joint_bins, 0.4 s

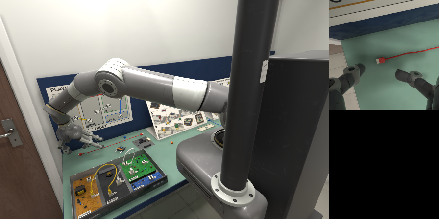R joints -53 70 -23 52 -9 65 127, 667 470 873, 24 -11 -96, -25 -97 5, 60, tips 0 -52 176, 30 119 162, 0 31 160, -30 124 158. Torso joints 801. Base. Camera -227 402 1380, 82 -44 -37, -49 -87 -5

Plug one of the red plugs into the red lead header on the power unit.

133 138 128 112 127 135 127 62 128 141 114 128 128 128 128 128 128 128 128 128 128 128 128 128
